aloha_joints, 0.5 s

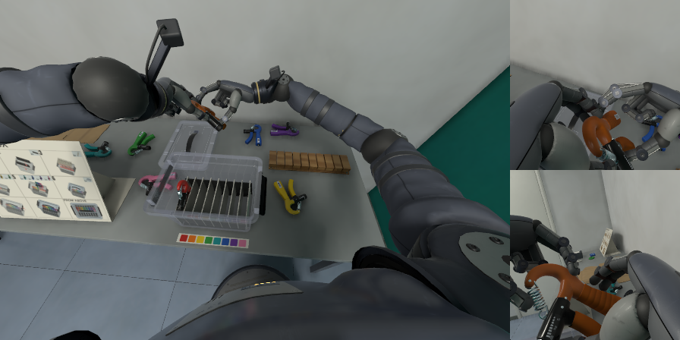R joints 66 35 -61 83 138 -46 -16, 559 9 327, -39 79 -47, 69 59 42, 65, tips 15 7 124, 23 86 125, 6 86 125, -10 42 59, -22 40 53. L joints 106 38 -89 126 54 -79 128, 520 34 368, 30 -53 -80, -91 -41 -7, 51, tips 15 -13 124, 24 -78 125, 6 -80 126, -10 -42 56, -22 -42 51. Torso joints 679. Base. Camera 122 -17 621, 57 -14 -81, -24 -97 0
[1.848, 0.669, -1.556, 2.194, 0.940, -1.377, 2.235, 0.53, 0.015, -0.013, 0.124, 0.024, -0.078, 0.125, 0.006, -0.080, 0.126, -0.010, -0.042, 0.056, -0.022, -0.042, 0.051, 1.148, 0.603, -1.073, 1.451, 2.403, -0.805, -0.285, 0.67, 0.015, 0.007, 0.124, 0.023, 0.086, 0.125, 0.006, 0.086, 0.125, -0.010, 0.042, 0.059, -0.022, 0.040, 0.053, 0.679, 0.000, 0.000, 0.000]

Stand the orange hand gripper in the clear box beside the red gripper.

[1.875, 0.709, -1.540, 2.201, 1.029, -1.358, 2.121, 0.38, 0.017, -0.043, 0.118, 0.022, -0.063, 0.122, 0.006, -0.064, 0.121, -0.010, -0.043, 0.056, -0.021, -0.042, 0.050, 1.159, 0.620, -1.045, 1.413, 2.418, -0.865, -0.291, 0.66, 0.015, 0.008, 0.124, 0.024, 0.086, 0.125, 0.006, 0.087, 0.125, -0.010, 0.040, 0.065, -0.022, 0.039, 0.059, 0.679, 0.000, 0.000, 0.000]
